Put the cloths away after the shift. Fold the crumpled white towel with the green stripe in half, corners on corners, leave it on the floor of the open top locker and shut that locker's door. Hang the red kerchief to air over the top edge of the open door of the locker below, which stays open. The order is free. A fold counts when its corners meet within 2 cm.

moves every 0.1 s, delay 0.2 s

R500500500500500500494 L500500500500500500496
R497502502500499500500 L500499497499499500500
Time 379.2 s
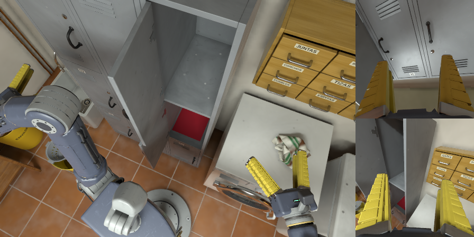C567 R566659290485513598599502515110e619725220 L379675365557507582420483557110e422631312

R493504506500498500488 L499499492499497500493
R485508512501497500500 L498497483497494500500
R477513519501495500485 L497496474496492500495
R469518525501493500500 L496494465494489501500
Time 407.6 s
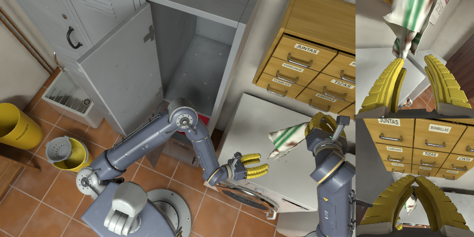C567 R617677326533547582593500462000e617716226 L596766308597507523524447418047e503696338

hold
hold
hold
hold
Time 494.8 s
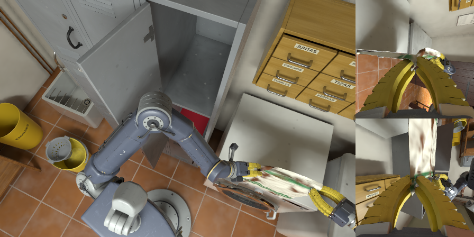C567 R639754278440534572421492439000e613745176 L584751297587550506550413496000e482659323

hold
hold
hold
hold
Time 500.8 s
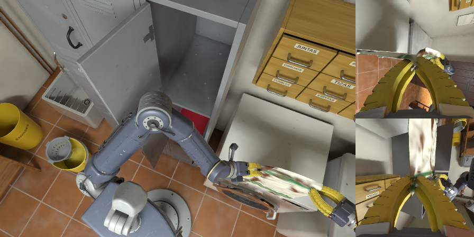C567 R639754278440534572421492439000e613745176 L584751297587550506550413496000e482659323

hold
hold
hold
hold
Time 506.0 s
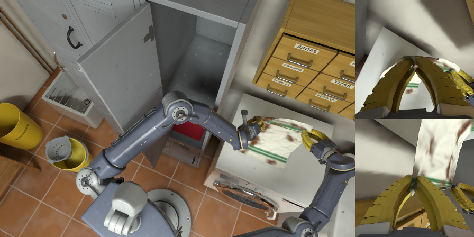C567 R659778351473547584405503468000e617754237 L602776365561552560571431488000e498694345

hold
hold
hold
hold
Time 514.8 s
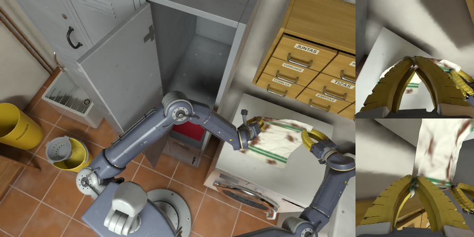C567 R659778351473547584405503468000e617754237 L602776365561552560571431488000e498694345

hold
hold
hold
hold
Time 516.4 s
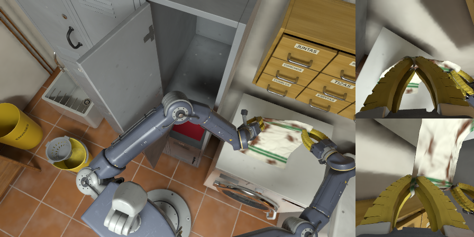C567 R659778351473547584405503468000e617754237 L602776365561552560571431488000e498694345

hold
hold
R502503500500499498500 L500503501500499500500e501505503
R503507499500498497500 L501506502501498500500e502511505
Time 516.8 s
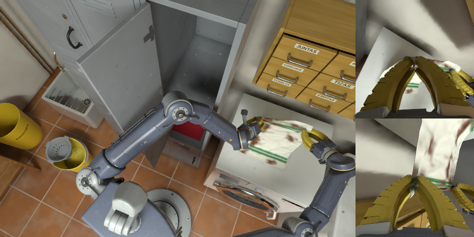C567 R659778351473547584405503468000e617754237 L602776365561552560571431488000e498694345

R504512499501497495500 L501512503502496501500e505519505
R504517498501496493500 L501518504503495501500e508526505
R504522498501494490500 L501523504504493501500e511533504
R504525498501493489500 L501526505505492501500e513537502
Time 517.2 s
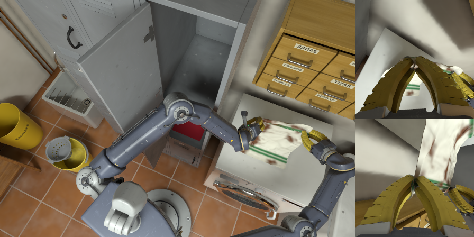C567 R660783350472548583407510464000e617755239 L602781366557551564572432490000e500701347

R504526497502493488500 L501527504505492501500e513539500
R504526496502493488500 L500526503504492501500e511538500
R503524495502492488500 L499524501504493502500e508536501
R501522494502490487500 L498523498503495502500e505535503
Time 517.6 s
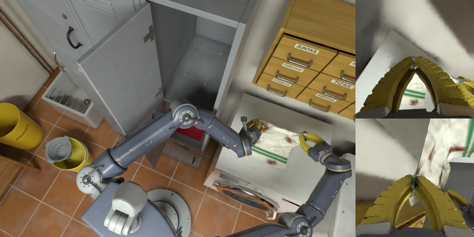C567 R662794349472550582415526455000e615759242 L603792368549548573575434494000e505717347

R500521492502489486500 L497522496e502532505
R500520490502489486500 L496521494501499501500e499529506
R499520490502489487500 L495521493500499502500e499528505
R499519490503489487500 L495520493500499502500e500522501
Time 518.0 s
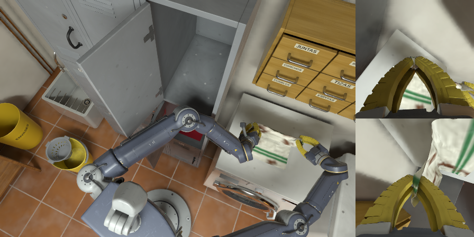C567 R661803347469553579429542443000e614762244 L602801366544548576577436496000e506731349

R500517491502490488500 L495518493500499502500
R500515491502492489500 L496515494
R501510493501494492500 L496511496
R501507495501496495500 L497507498
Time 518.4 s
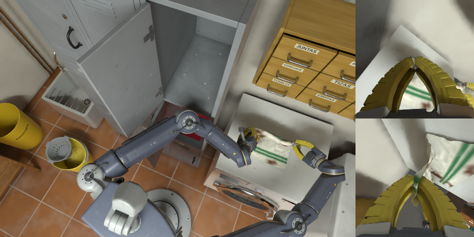C567 R660810344467556576446555436000e613765244 L600809363542549576578438496000e507738348

R502502498500498497500 L498503499500500501500
R502501498
L499499501500499500500
L499500501
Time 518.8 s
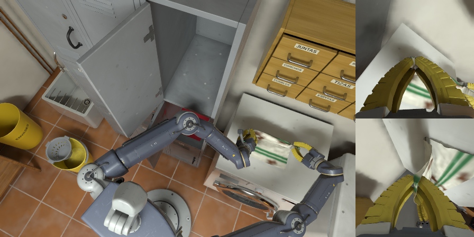C567 R659812343466557575452558434000e613765245 L600811362542549576579439496000e507739348

hold
hold
L499499501
hold
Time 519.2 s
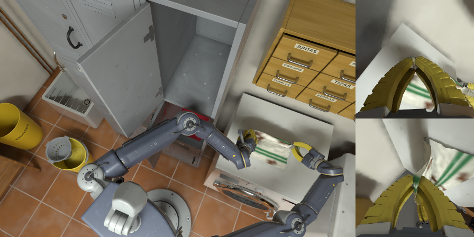C567 R659812343466557575452558434000e613765244 L600811362541549577579439496000e507739348

hold
hold
hold
hold
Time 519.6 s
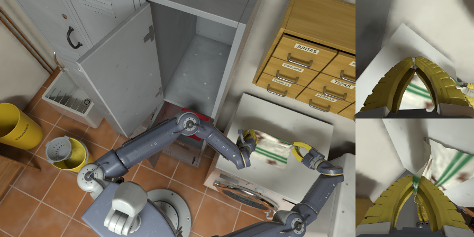C567 R659812343466557575452558434000e613765244 L600811362541549577579439496000e507739348

hold
hold
hold
hold
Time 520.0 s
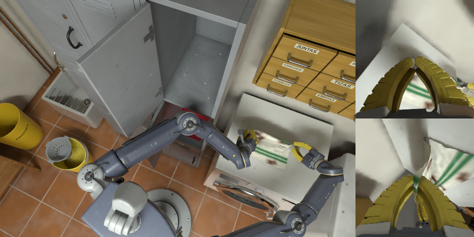C567 R659812343466557575452558434000e613765244 L600811362541549577579439496000e507739348

hold
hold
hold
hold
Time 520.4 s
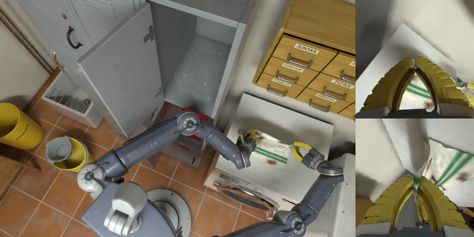C567 R659812343466557575452558434000e613765244 L600811362541549577579439496000e507739348

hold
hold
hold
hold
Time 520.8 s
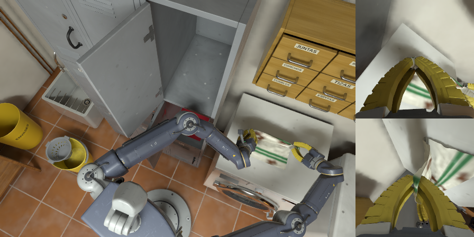C567 R659812343466557575452558434000e613765244 L600811362541549577579439496000e507739348

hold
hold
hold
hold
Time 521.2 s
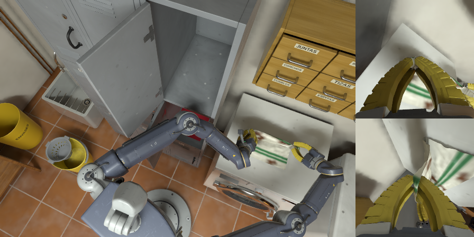C567 R659812343466557575452558434000e613765244 L600811362541549577579439496000e507739348

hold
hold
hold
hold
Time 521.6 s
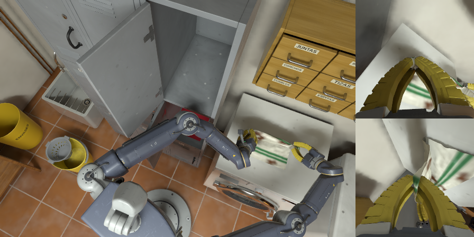C567 R659812343466557575452558434001e613765244 L600811362541549577579439496000e507739348

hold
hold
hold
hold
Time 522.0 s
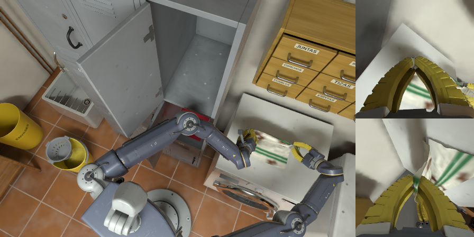C567 R659812343466557575452558434001e613765244 L600811362541549577579439496000e507739348

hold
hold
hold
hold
